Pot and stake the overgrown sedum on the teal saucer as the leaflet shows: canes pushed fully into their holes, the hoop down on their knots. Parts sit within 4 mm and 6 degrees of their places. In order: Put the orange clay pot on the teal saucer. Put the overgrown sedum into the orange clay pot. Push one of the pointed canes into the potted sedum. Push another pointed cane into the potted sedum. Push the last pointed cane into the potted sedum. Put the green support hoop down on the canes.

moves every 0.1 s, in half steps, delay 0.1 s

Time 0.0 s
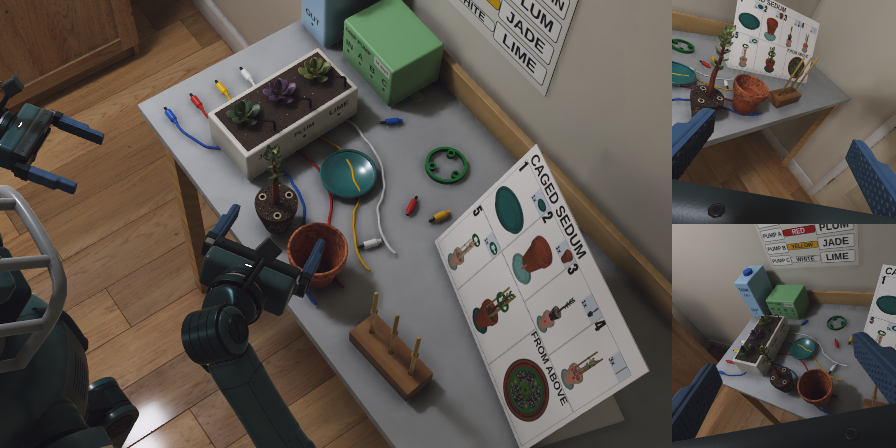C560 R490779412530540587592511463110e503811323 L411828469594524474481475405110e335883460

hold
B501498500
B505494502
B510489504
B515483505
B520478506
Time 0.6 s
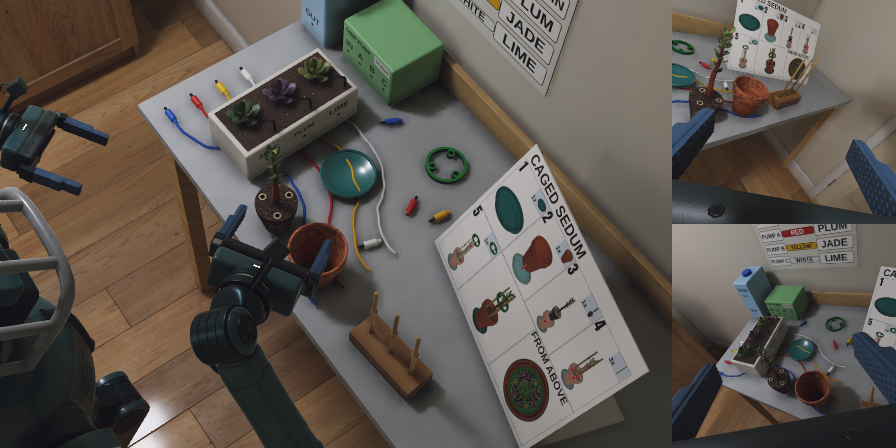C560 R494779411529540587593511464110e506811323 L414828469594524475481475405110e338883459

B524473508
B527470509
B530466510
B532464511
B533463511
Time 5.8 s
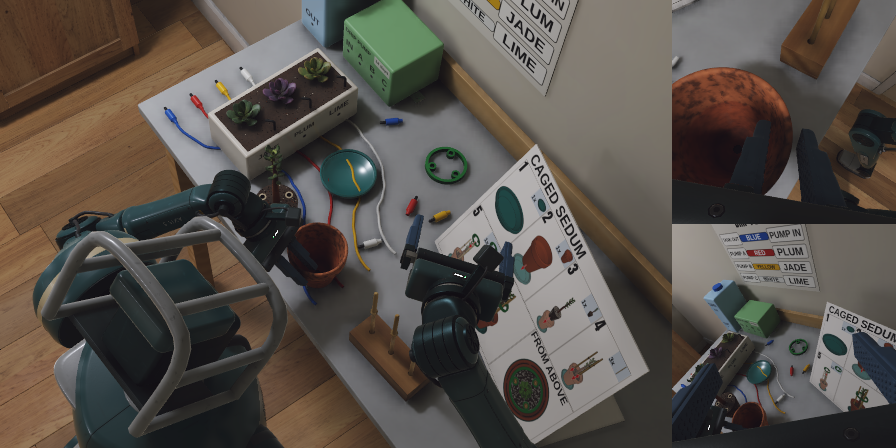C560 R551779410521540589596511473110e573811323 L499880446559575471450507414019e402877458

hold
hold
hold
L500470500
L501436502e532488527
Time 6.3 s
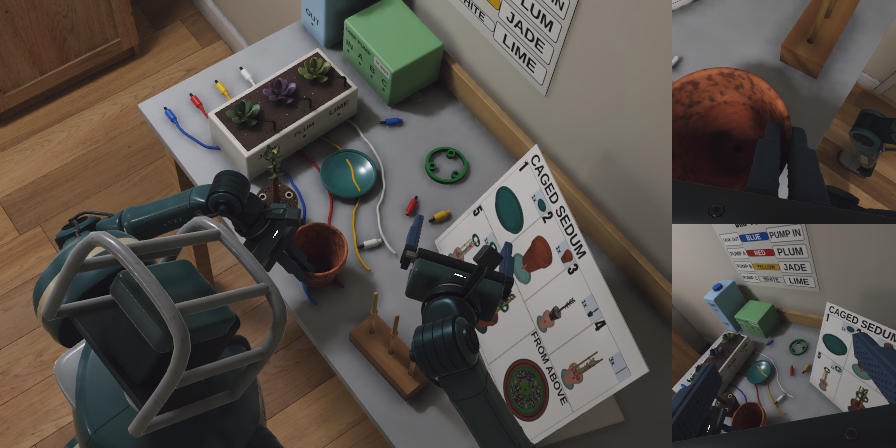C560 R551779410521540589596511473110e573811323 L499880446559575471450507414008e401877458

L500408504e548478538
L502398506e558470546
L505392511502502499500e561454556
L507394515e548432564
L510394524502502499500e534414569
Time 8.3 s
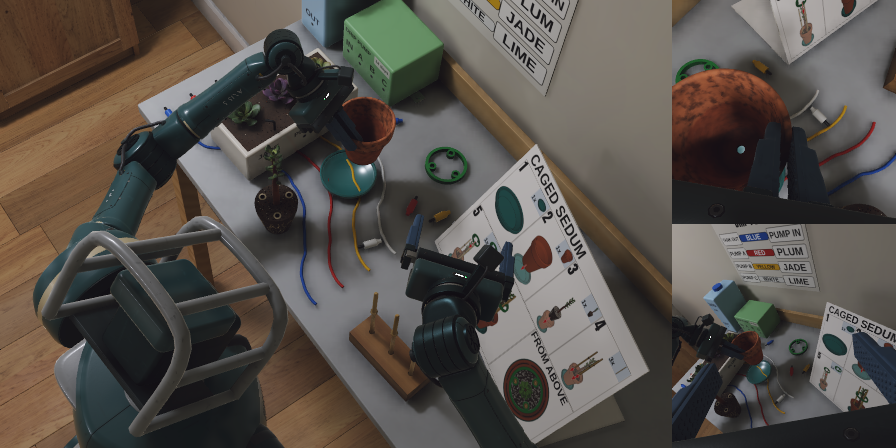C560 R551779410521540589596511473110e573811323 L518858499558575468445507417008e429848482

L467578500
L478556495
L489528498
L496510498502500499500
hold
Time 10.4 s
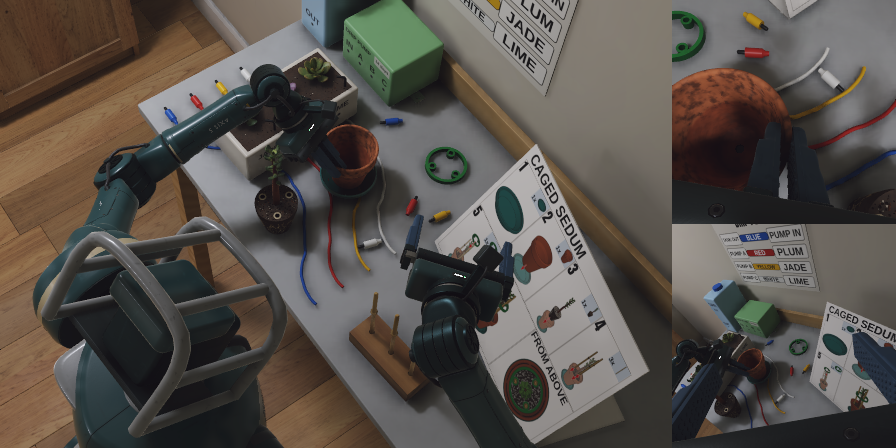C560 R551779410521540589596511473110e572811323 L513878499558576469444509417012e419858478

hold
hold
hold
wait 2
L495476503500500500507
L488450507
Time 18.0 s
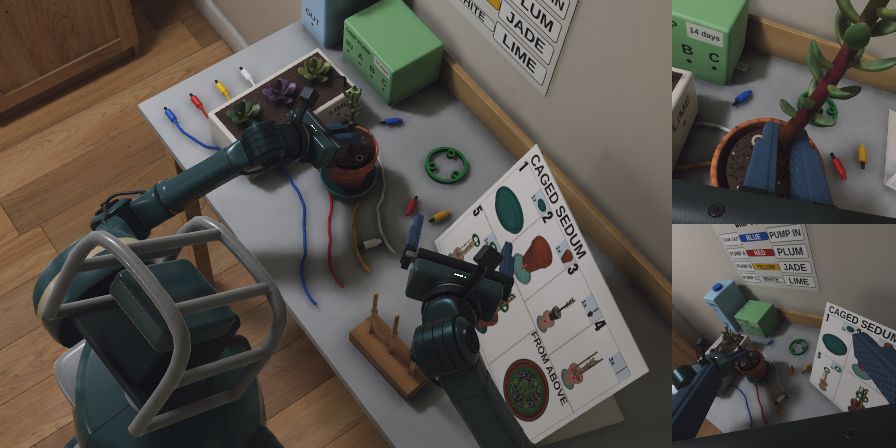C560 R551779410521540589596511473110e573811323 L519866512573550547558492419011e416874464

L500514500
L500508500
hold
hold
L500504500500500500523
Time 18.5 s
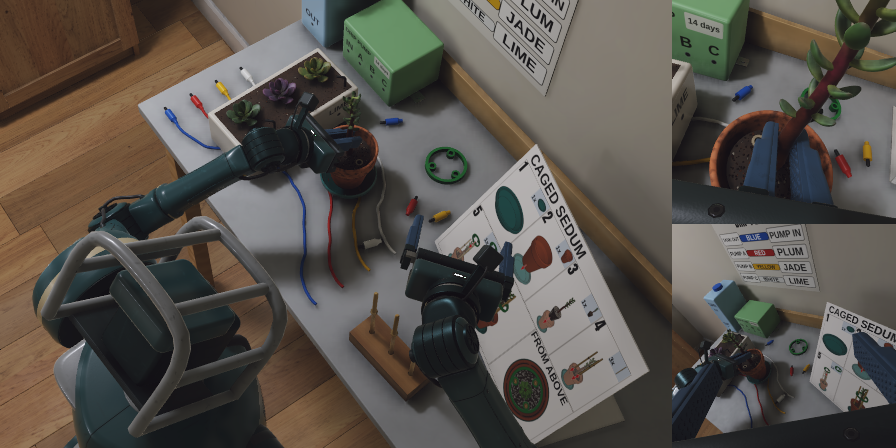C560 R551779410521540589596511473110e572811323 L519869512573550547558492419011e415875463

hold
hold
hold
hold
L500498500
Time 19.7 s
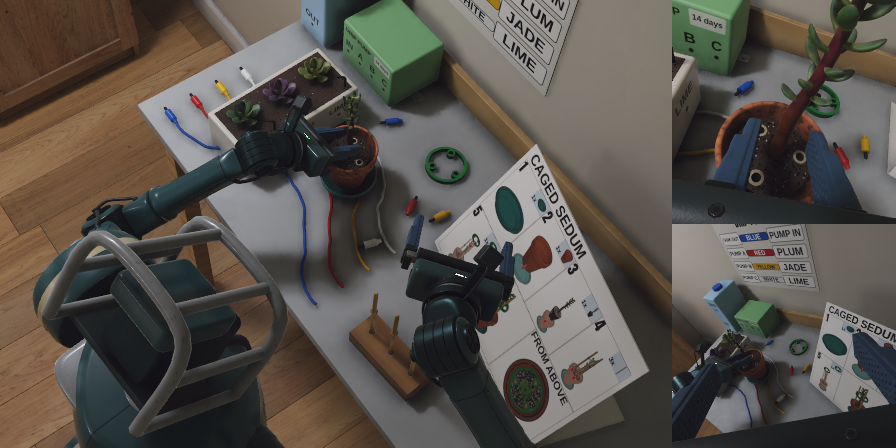C560 R551779410521540589596511473110e572811323 L515869509573550547558492419043e411875462

L502480409504532510500
L510482406504536510500
L513482412504538510500
L510482415502538511500
L509480421503538512500
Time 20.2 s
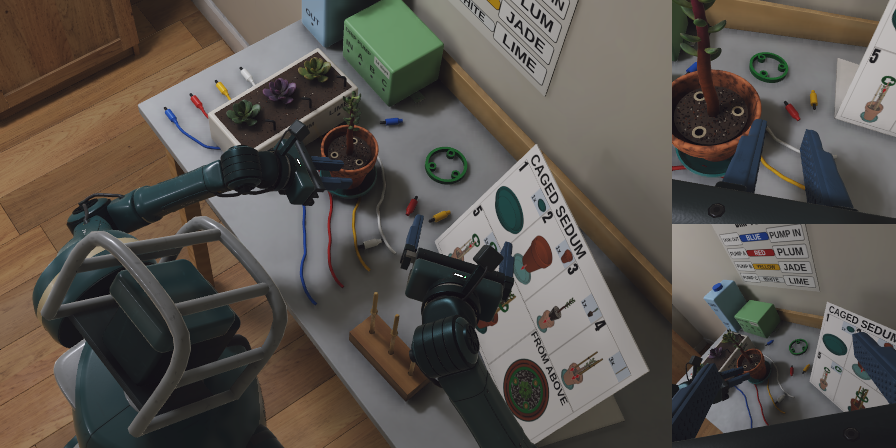C560 R551779410521540589596511473110e572811323 L515864486579554528535498406030e407872465

L505478426505538511500
L505474429504540510500
L502470432504538510500
L503468434504538510500
L505468433502538511500
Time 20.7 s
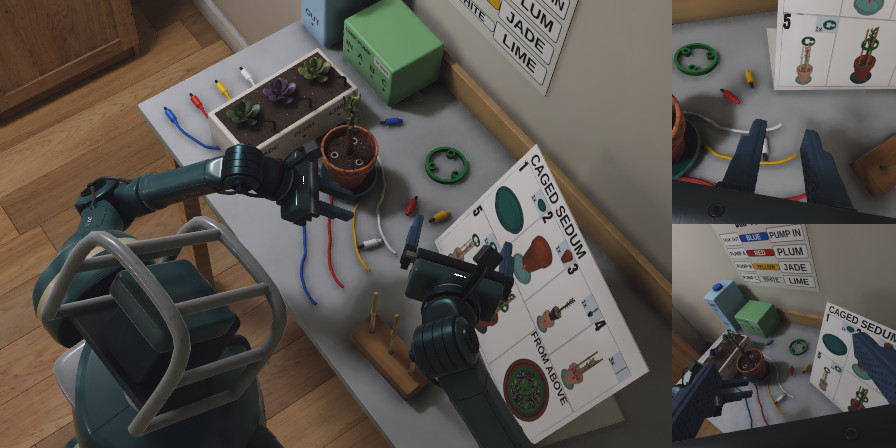C560 R551779410521540589596511473110e572811323 L516857467579562503501503400030e411866471

L507470432502538511500
L508470431504538510500
L509470428504538510500
L510470423505538511500e577482506
L513470419505538511500
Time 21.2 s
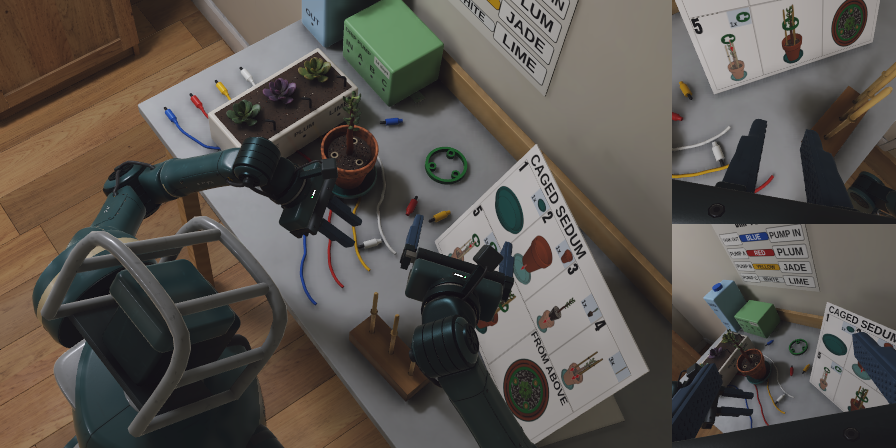C560 R551779410521540589596511473110e572811323 L518849449570569479467505406030e425860476

L514470418504536510500
L514476425503530508500
L513484438502522506500
L507492462
L501496487498504501500
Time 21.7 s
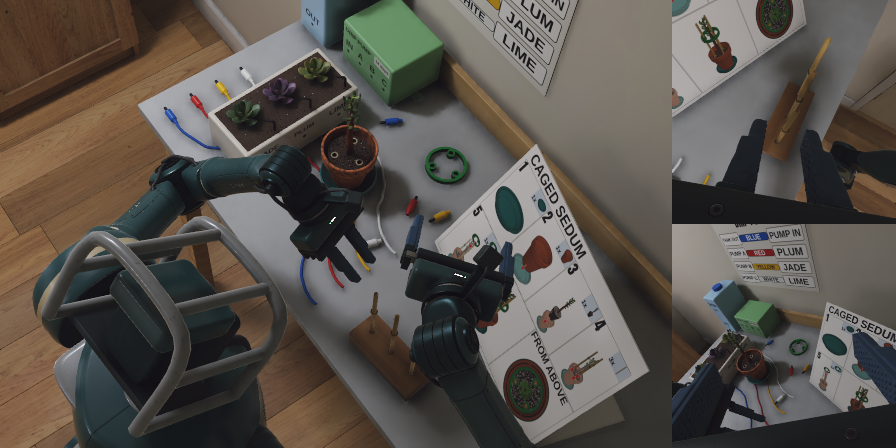C560 R551779410521540589596511473110e572811323 L522842429555575464441504419030e445855475

hold
L501500502
L502504499
L509516492
L516528488
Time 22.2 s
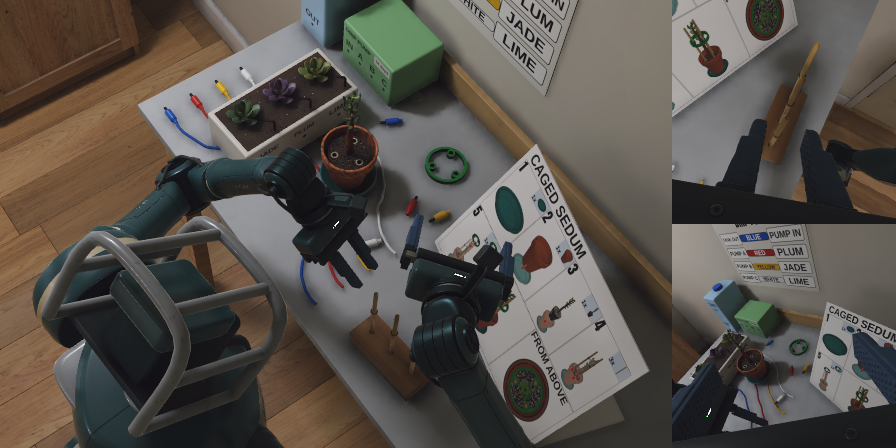C560 R551779410521540589596511473110e572811323 L522842427554575462440503420030e446855474

L521536484
L521536484
L516530488
L512522493
L507514496
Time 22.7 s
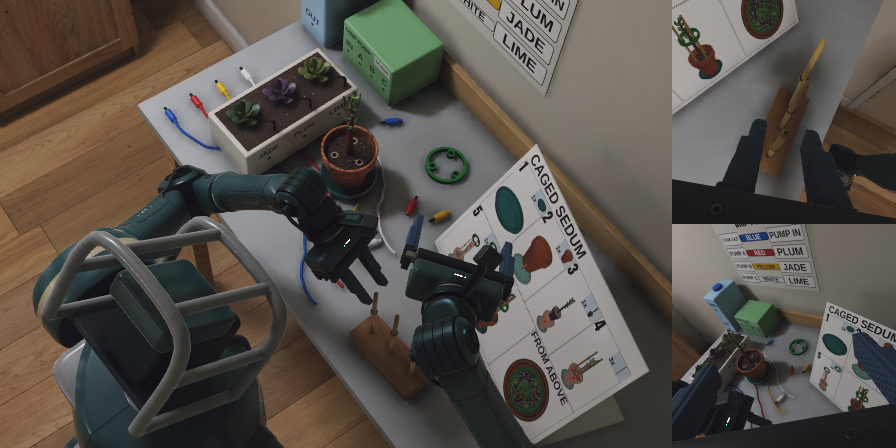C560 R551779410521540589596511473110e572811323 L527850424554575462440503420030e447859471

L503504498502500499500
hold
L499498498500500500470
L498500501
hold
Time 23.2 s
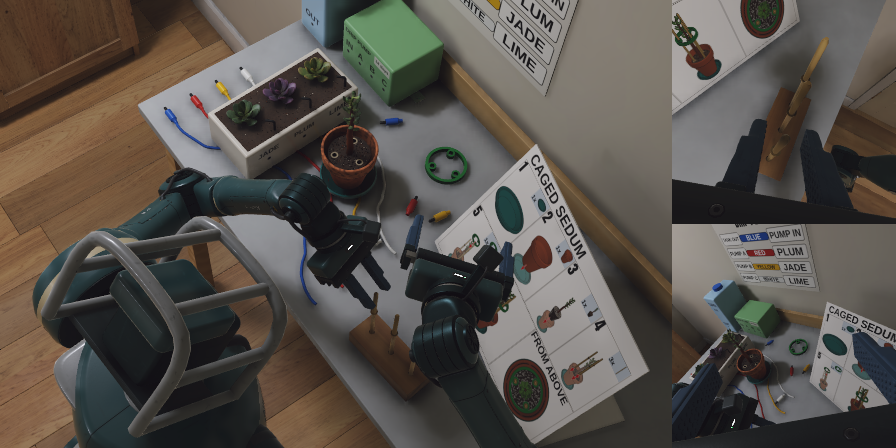C560 R551779410521540589596511473110e572811323 L527852423554575463440504420029e447859471

L500500500
hold
hold
hold
hold
L500472500
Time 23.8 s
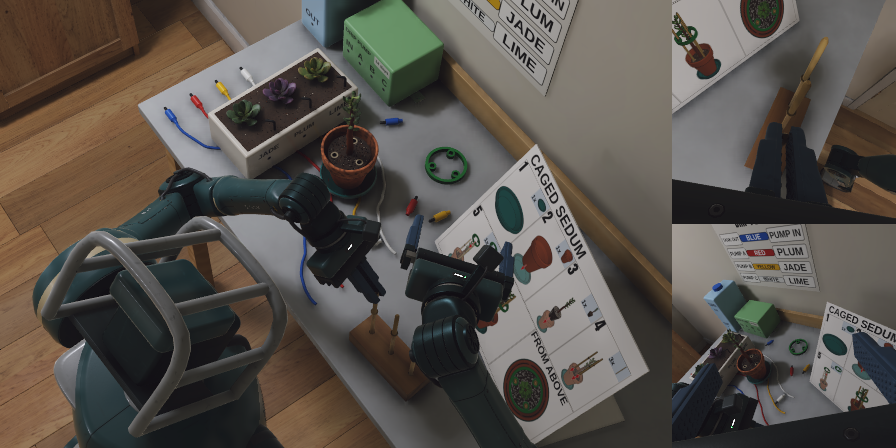C560 R551779410521540589596511473110e572811323 L527852423554575463440504420006e447859471

L499444503500498500500
L495432522500494500500e524464511
L489436547500486500500
L481444576500478500500
L475452596500470500500
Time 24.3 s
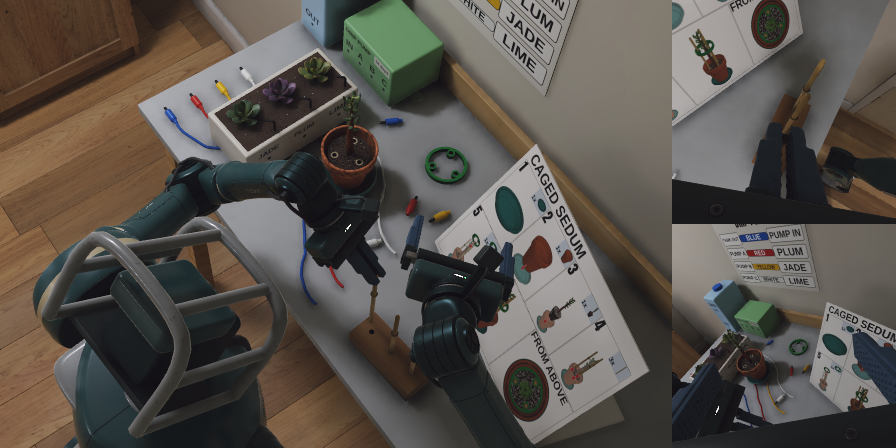C560 R551779410521540589596511473110e573811323 L526839427556575465444504418006e450853473

L470456602498464501500
L466456600498462501500e441458537
L464456593499460498500e435454536
L465460591499460498500e448462526
L472472594500460500500
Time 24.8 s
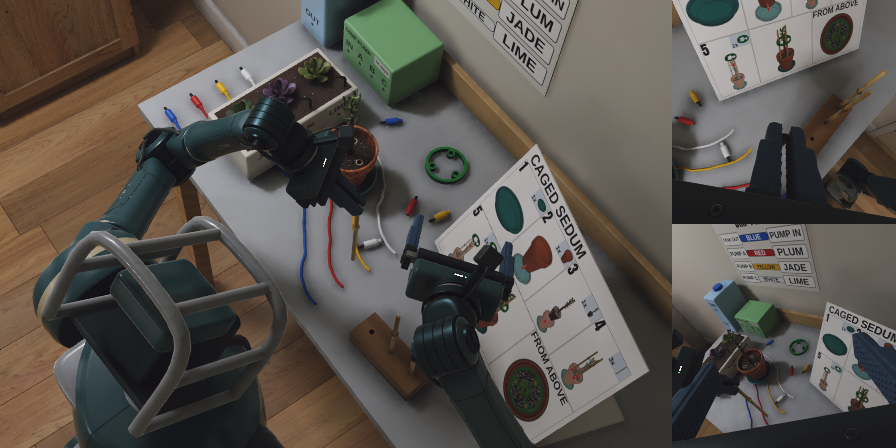C560 R551779410521540589596511473110e573811323 L518827452564575483472503404006e437843482

L479482598500460500500
L485490604500460500500
L487496607497462499500
L489502611497462499500
L492504614500462500500
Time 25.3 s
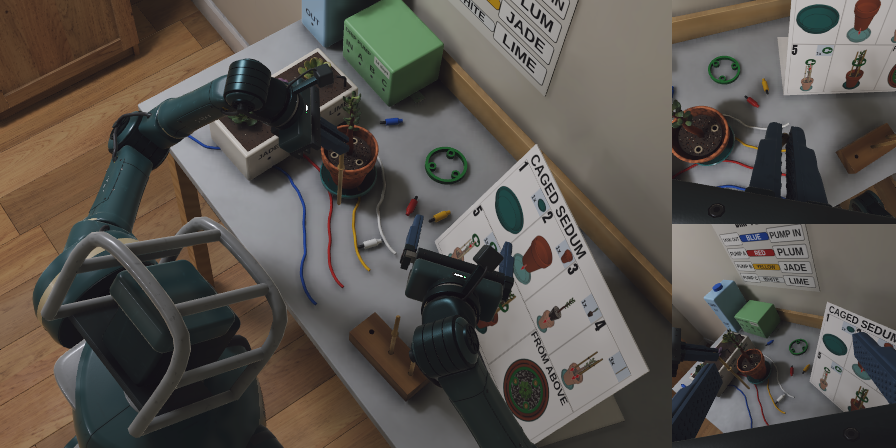C560 R551779410521540589596511473110e572811323 L512822478567574505507501400006e427838486

L493506616500464500500
L495508612500468500500
L496518583500476500500
L498526549502488499500
L498520520502496499500
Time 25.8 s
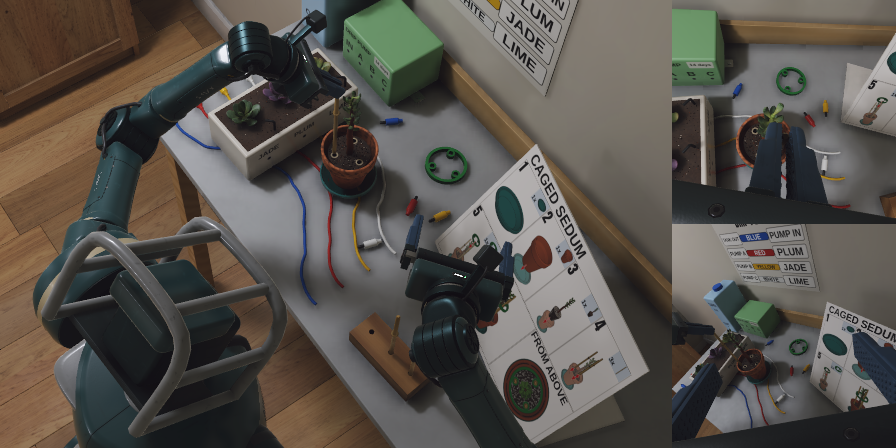C560 R551779410521540589596511473110e572811323 L510825506562575523536499407006e423836486

hold
L500500500
hold
L502502499
L502510499
L503518498
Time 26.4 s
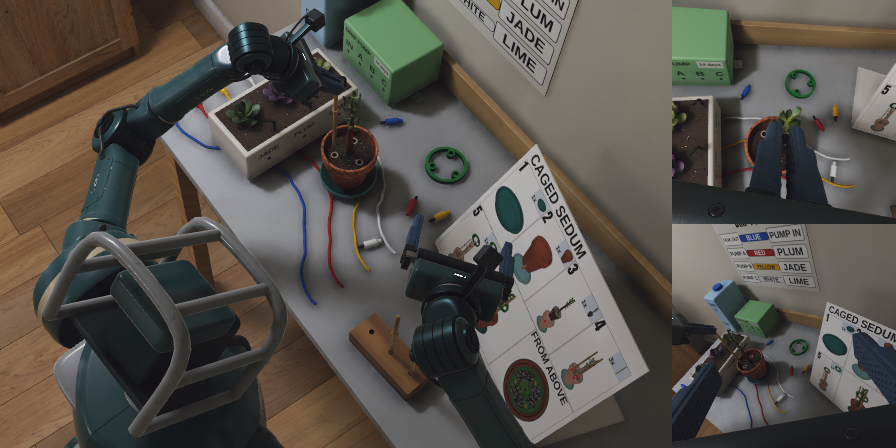C560 R551779410521540589596511473110e572811323 L510827509562574525538500407006e421838486

L502516499
L502506499
hold
hold
L500510500498500501500
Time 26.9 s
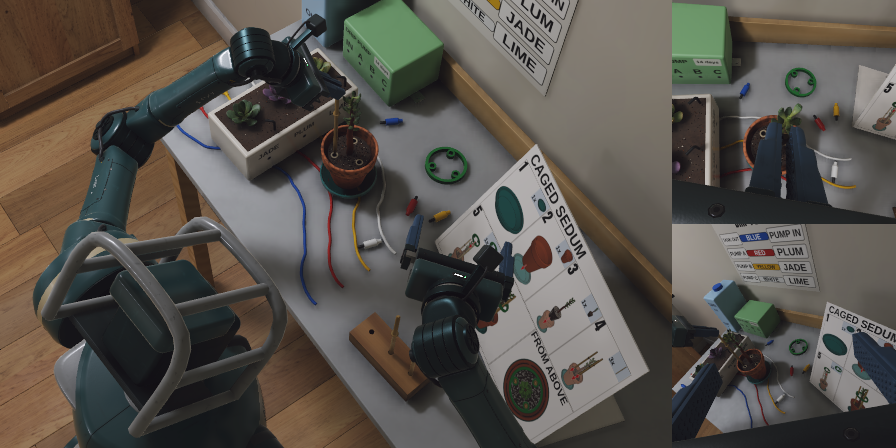C560 R551779410521540589596511473110e572811323 L511830509562574525538500407006e421839486

L500520500
L500526500
L500526500e494518494
L499526498
L500526500
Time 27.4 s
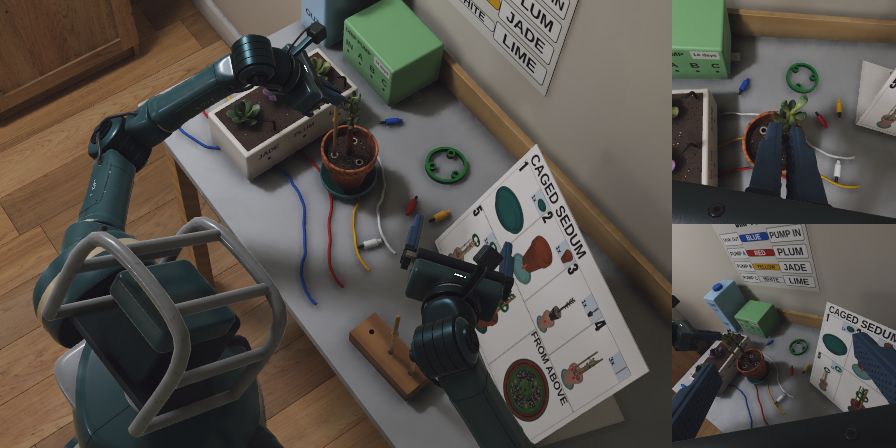C560 R551779410521540589596511473110e572811323 L511835509562575525538499407006e419841485

L498522501
L500518500
L500516500
L500518500
L501520502
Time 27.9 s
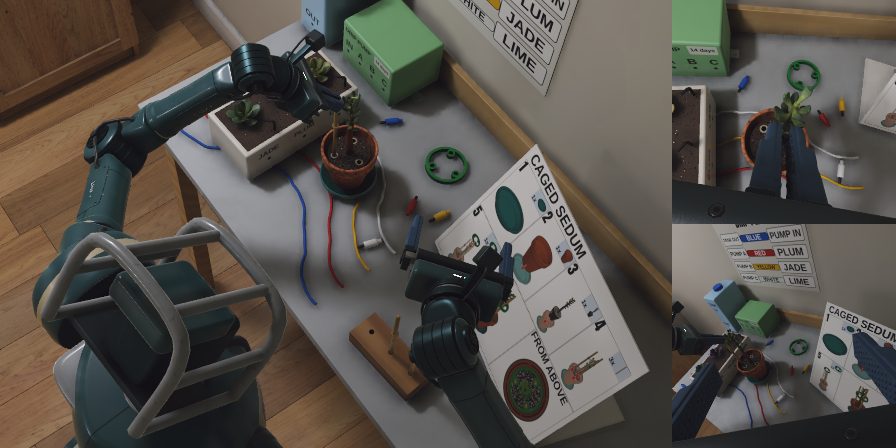C560 R551778410521540589596511473110e572811323 L511839509563574525538500407006e417844484

L501518502
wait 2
L501510502
L501504502
L501502502
L500502500499500503510
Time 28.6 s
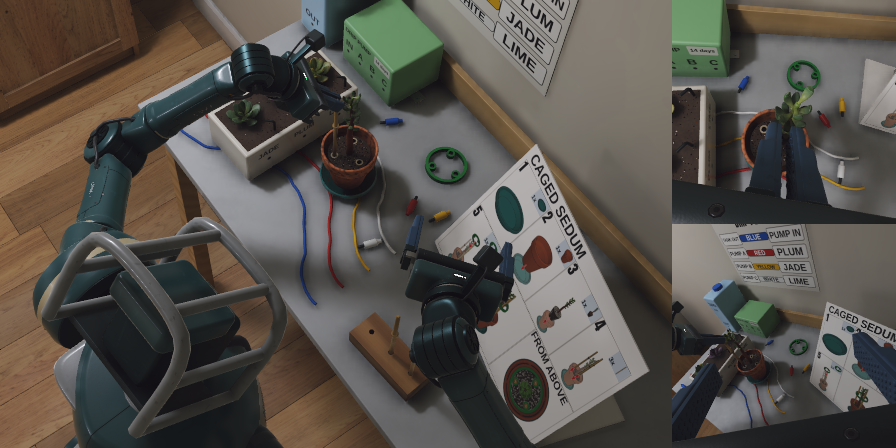C560 R551779410521540589596511473110e572812323 L511839509562574525538500407006e417844484

L500502500498500501506
hold
hold
hold
hold
L496474498
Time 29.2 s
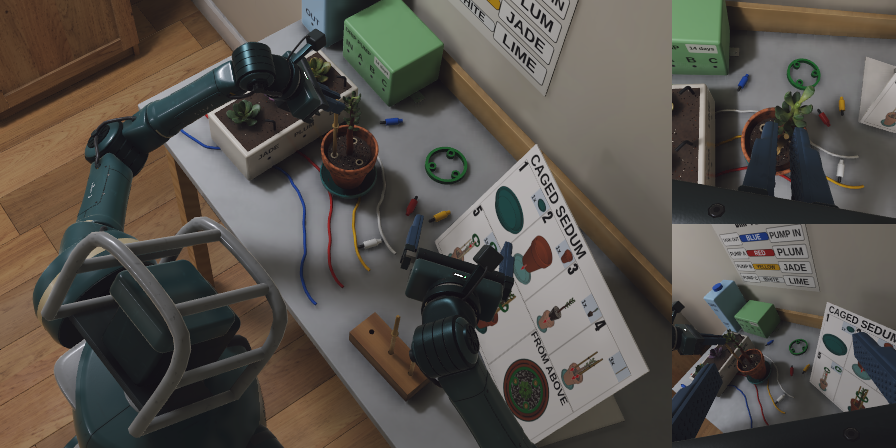C560 R551779410521540589596511473110e572811323 L511839509562574524538499407012e417844484

L493452493
L496450467501504502500
L503464437501512502518
L507478410500520500500
L512488395502524499500
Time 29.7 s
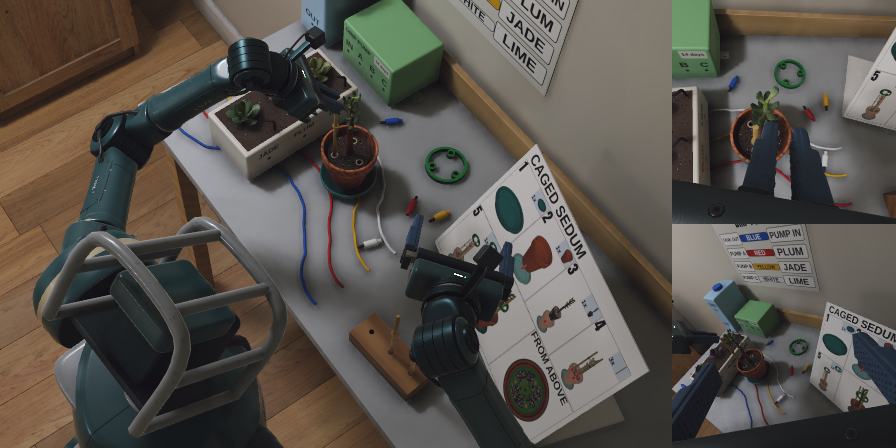C560 R551779410521540589596511473110e572811323 L510829500563575522532500405012e420840485

L515494389502528499500
L517496388500530500500
L517498388500532500500e541510493
L519500388500534500500
L521504387500536500500
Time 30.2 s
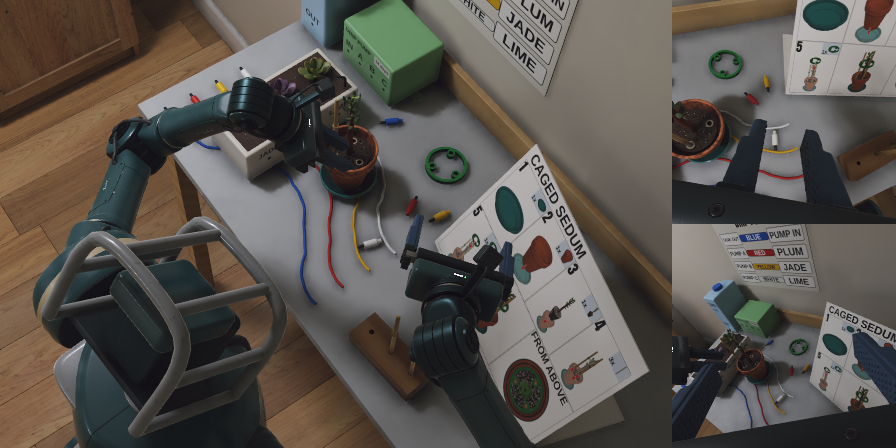C560 R551779410521540589596511473110e572811323 L514828471567574505507501400030e427841485

L523506391500534500500
L528512390502534499500
L530520394502534499500
L531530395500534500500
L530534401500532500500
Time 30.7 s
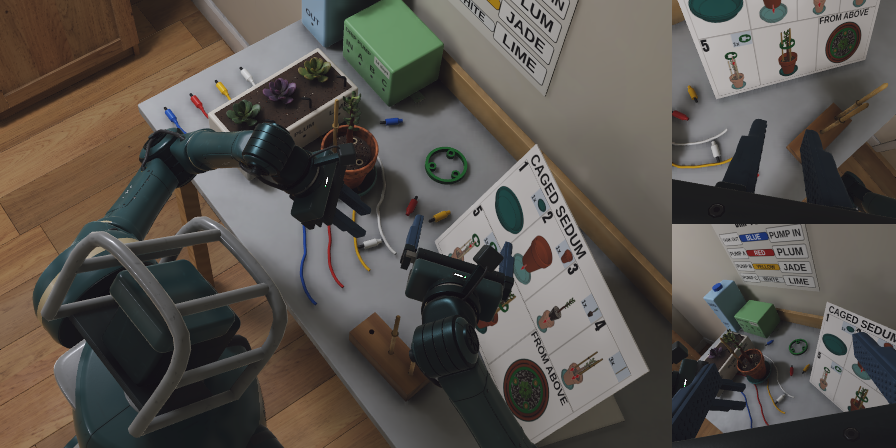C560 R551779410521540589596511473110e572811323 L522832442566574486476503403030e441844481

L529538404500528500500e552528467
L527538407502524499500
L522534422500518500500
L517526444500512500500
L510516470
